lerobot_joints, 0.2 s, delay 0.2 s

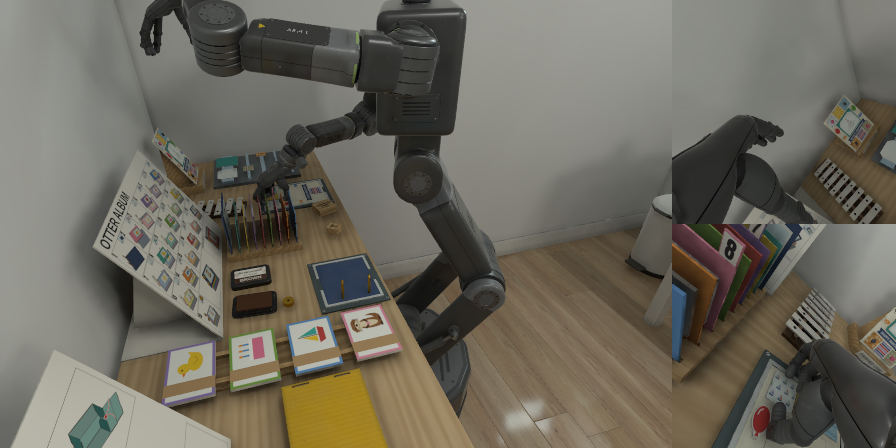R joints 18 26 -53 106 7 -64 37, 396 -58 803, 3 -1 -100, 93 37 3, 20, tips 17 21 107, 17 70 108, 6 44 66, -10 41 59, -22 41 53. L joints 99 11 -66 75 60 -95 55, 562 -6 1268, 1 -5 -100, -100 6 -1, 96, tips 15 12 123, 21 -106 124, 4 -106 125, -13 -107 122, -28 -104 102. Torso joints 384. Base. Camera 30 986 1419, 14 -83 -54, -99 -13 -5
{"right_j1.pos": 18.4, "right_j2.pos": 25.8, "right_j3.pos": -53.4, "right_j4.pos": 106.4, "right_j5.pos": 7.0, "right_j6.pos": -64.4, "right_j7.pos": 37.0, "right_grip.pos": 21, "right_thumb_x.pos": 16.7, "right_thumb_y.pos": 21.4, "right_thumb_z.pos": 106.9, "right_index_x.pos": 17.1, "right_index_y.pos": 69.8, "right_index_z.pos": 108.3, "right_middle_x.pos": 6.3, "right_middle_y.pos": 43.8, "right_middle_z.pos": 66.1, "right_ring_x.pos": -10.4, "right_ring_y.pos": 41.5, "right_ring_z.pos": 58.9, "right_little_x.pos": -21.8, "right_little_y.pos": 41.2, "right_little_z.pos": 53.4, "left_j1.pos": 98.7, "left_j2.pos": 10.7, "left_j3.pos": -65.8, "left_j4.pos": 75.1, "left_j5.pos": 60.0, "left_j6.pos": -94.7, "left_j7.pos": 55.3, "left_grip.pos": 100, "left_thumb_x.pos": 15.1, "left_thumb_y.pos": 12.0, "left_thumb_z.pos": 123.1, "left_index_x.pos": 21.1, "left_index_y.pos": -105.7, "left_index_z.pos": 124.2, "left_middle_x.pos": 4.0, "left_middle_y.pos": -106.3, "left_middle_z.pos": 125.3, "left_ring_x.pos": -12.5, "left_ring_y.pos": -106.9, "left_ring_z.pos": 121.6, "left_little_x.pos": -28.1, "left_little_y.pos": -104.4, "left_little_z.pos": 102.2, "t1.pos": 384.5, "forward.pos": 0.0, "left.pos": 0.0, "turn_left.pos": 0.0}

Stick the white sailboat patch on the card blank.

{"right_j1.pos": 18.3, "right_j2.pos": 25.8, "right_j3.pos": -53.4, "right_j4.pos": 106.3, "right_j5.pos": 6.9, "right_j6.pos": -64.4, "right_j7.pos": 37.0, "right_grip.pos": 27, "right_thumb_x.pos": 16.7, "right_thumb_y.pos": 18.0, "right_thumb_z.pos": 106.8, "right_index_x.pos": 16.7, "right_index_y.pos": 75.4, "right_index_z.pos": 108.4, "right_middle_x.pos": 6.3, "right_middle_y.pos": 43.8, "right_middle_z.pos": 66.0, "right_ring_x.pos": -10.6, "right_ring_y.pos": 41.6, "right_ring_z.pos": 58.7, "right_little_x.pos": -21.4, "right_little_y.pos": 41.2, "right_little_z.pos": 53.2, "left_j1.pos": 98.7, "left_j2.pos": 10.7, "left_j3.pos": -65.8, "left_j4.pos": 75.1, "left_j5.pos": 60.0, "left_j6.pos": -94.7, "left_j7.pos": 55.3, "left_grip.pos": 100, "left_thumb_x.pos": 15.1, "left_thumb_y.pos": 12.0, "left_thumb_z.pos": 123.1, "left_index_x.pos": 21.1, "left_index_y.pos": -105.7, "left_index_z.pos": 124.2, "left_middle_x.pos": 4.0, "left_middle_y.pos": -106.3, "left_middle_z.pos": 125.3, "left_ring_x.pos": -12.5, "left_ring_y.pos": -106.9, "left_ring_z.pos": 121.6, "left_little_x.pos": -28.1, "left_little_y.pos": -104.4, "left_little_z.pos": 102.2, "t1.pos": 384.4, "forward.pos": 0.0, "left.pos": 0.1, "turn_left.pos": 0.0}
